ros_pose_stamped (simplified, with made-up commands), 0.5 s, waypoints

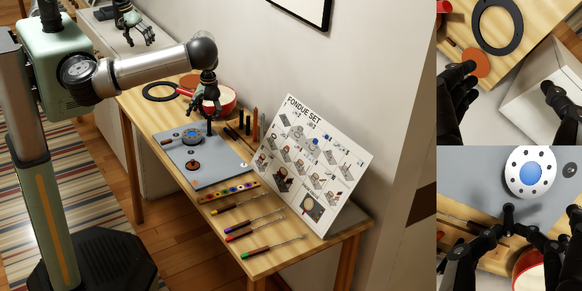R 536 -130 101, 0 0 -100, -51 86 0, 10, tips 0 -16 144, 23 81 144, 0 12 146, -23 79 145. L 492 422 203, 23 -24 -94, -53 78 -33, 88, tips 0 54 145, 23 -52 147, 0 -52 147, -23 -52 147. Base. Camera -223 -1559 1135, 39 71 -59, 87 -49 -1
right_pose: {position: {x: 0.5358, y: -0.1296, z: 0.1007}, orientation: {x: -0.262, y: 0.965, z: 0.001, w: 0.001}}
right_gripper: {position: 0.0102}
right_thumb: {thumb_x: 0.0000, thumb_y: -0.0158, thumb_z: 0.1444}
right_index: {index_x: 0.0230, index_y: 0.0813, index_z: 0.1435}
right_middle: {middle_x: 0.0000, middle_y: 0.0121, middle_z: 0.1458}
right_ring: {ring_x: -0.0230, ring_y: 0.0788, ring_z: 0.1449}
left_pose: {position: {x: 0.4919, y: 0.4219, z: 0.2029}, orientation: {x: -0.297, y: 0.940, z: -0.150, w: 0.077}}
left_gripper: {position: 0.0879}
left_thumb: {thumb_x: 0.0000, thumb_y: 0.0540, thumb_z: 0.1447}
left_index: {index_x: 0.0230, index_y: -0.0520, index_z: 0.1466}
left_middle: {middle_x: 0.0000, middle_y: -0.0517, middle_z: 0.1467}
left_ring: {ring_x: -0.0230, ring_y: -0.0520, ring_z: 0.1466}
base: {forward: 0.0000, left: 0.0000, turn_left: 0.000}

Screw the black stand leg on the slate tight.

right_pose: {position: {x: 0.5353, y: -0.1317, z: 0.1001}, orientation: {x: 0.319, y: 0.948, z: -0.001, w: 0.001}}
right_gripper: {position: 0.0000}
right_thumb: {thumb_x: 0.0000, thumb_y: -0.0033, thumb_z: 0.1394}
right_index: {index_x: 0.0230, index_y: 0.0777, index_z: 0.1454}
right_middle: {middle_x: 0.0000, middle_y: -0.0045, middle_z: 0.1378}
right_ring: {ring_x: -0.0230, ring_y: 0.0783, ring_z: 0.1452}
left_pose: {position: {x: 0.4918, y: 0.4220, z: 0.2029}, orientation: {x: -0.297, y: 0.940, z: -0.150, w: 0.078}}
left_gripper: {position: 0.0888}
left_thumb: {thumb_x: 0.0000, thumb_y: 0.0540, thumb_z: 0.1448}
left_index: {index_x: 0.0230, index_y: -0.0524, index_z: 0.1466}
left_middle: {middle_x: 0.0000, middle_y: -0.0520, middle_z: 0.1467}
left_ring: {ring_x: -0.0230, ring_y: -0.0523, ring_z: 0.1466}
base: {forward: -0.0002, left: 0.0000, turn_left: 0.000}
